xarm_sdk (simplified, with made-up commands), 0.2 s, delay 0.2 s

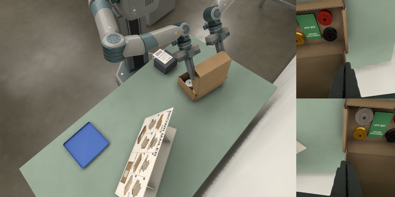R 676 -15 177, 62 -2 -79, 5 100 1, 2. L 673 198 177, 62 4 -79, -7 100 -1, 2. Base. Camera 1050 -484 1000, -42 21 -88, 52 85 -5
right.set_servo_cartesian([676.4, -15.4, 177.0, 179.1, 38.1, 176.6])
right.set_gripper_position(11)
left.set_servo_cartesian([673.3, 197.5, 176.8, -179.5, 38.2, -175.8])
left.set_gripper_position(11)
base.move(0.0, 0.0, 0.0)

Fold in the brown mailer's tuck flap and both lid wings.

right.set_servo_cartesian([646.2, -11.4, 148.7, 173.5, 55.4, 168.1])
right.set_gripper_position(0)
left.set_servo_cartesian([643.3, 192.5, 149.1, -173.5, 55.4, -166.9])
left.set_gripper_position(0)
base.move(0.0, 0.1, 0.0)
